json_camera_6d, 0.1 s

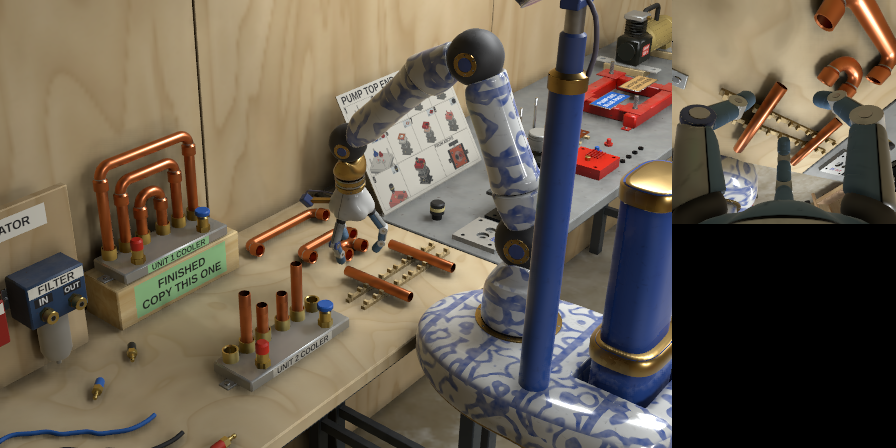R 36 45 1997, 5 80 60, 57 -52 64, 74, tips 0 -45 147, 39 23 147, -39 22 147. Base. Camera 1053, 0 -88 -47
{"arm": {"position": [0.036, 0.045, 1.997], "rotation": [-0.820, -0.309, 0.482, 0.570, -0.520, 0.636], "gripper": 0.074, "thumb": [0.000, -0.045, 0.147], "index": [0.039, 0.023, 0.147], "middle": [-0.039, 0.022, 0.147]}, "base": [0.000, 0.000, 0.000]}

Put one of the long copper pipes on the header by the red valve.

{"arm": {"position": [0.042, 0.059, 2.012], "rotation": [-0.765, -0.305, 0.568, 0.620, -0.588, 0.519], "gripper": 0.074, "thumb": [0.000, -0.045, 0.147], "index": [0.039, 0.023, 0.147], "middle": [-0.039, 0.022, 0.147]}, "base": [0.000, 0.000, 0.000]}
